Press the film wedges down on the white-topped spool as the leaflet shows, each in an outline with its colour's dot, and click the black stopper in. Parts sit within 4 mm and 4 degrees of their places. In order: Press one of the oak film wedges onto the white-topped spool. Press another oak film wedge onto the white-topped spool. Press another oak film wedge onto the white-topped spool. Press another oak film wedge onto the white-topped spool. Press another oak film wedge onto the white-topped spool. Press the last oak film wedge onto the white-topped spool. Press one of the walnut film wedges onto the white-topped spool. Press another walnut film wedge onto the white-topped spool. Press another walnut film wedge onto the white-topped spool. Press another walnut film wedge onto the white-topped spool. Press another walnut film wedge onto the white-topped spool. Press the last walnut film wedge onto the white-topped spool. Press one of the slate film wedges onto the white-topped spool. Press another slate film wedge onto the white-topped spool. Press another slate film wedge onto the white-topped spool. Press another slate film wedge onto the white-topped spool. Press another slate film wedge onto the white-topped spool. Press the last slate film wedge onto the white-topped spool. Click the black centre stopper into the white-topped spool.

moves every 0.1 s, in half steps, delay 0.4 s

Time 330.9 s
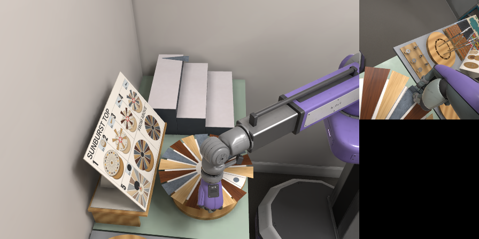C544 R515735398484590540508542410000t515539622i523554621m506554623r492529564l483531557e539677415

Ri501510500r499500503l500500505
Rr500501503l500500506
R502500500r500501503l500500505
R502516500i500496500r500501503
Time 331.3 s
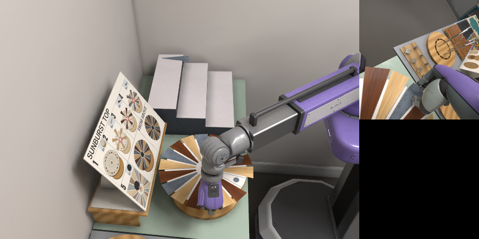C544 R515735398484590540508542410018t514532622i523565623m506563623r492529569l483531560e539677415

R500532498i500495500r500501503
R500526498i500495500r500501503l500501502
R500510498500502500500
R500496485500506494500t501501500l500501502
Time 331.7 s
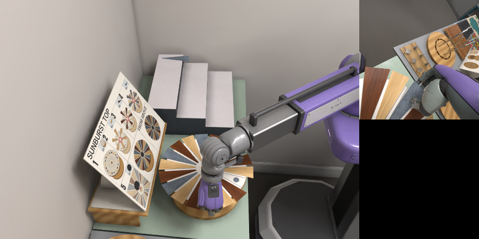C544 R515735398484590540508542410025t514529622i524572623m506566623r492530575l482531567e539677415

R497484472501508488500l500501502
R496460474500506485500
R499442489500502485500
R500438506501500490500
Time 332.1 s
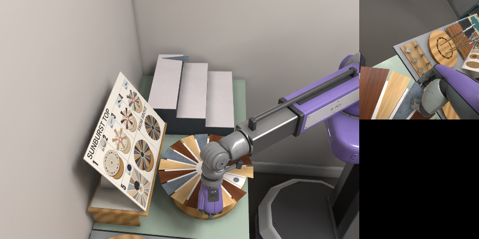C544 R515739397485590541507542410024t514527622i524566623m506566623r492531578l482531569e539681414

R501448519
R501466546
R498484572500502500500
R497504594500508500500
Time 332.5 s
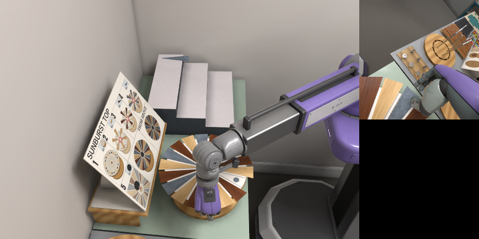C544 R515731393495591541508542409022t515529622i524566623m506566623r492532578l482532570e534676410

R499516603500512500500
R502526604500510500500
R506532597
R509536570
